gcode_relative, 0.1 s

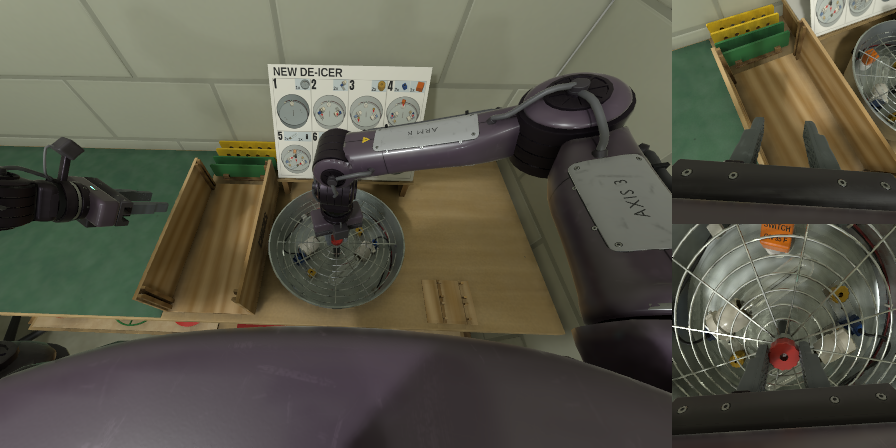R 425 11 106, 0 0 -100, 28 -96 0, 32. L 425 405 250, 56 -32 -77, -50 -87 0, 43. Base. Camera 123 4 685, 51 1 -86, 3 -100 0

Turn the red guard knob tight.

T1 G91 G1 X0.0 Y-1.0 Z-0.2 A0.4 B-0.2 C-11.8 S27.4
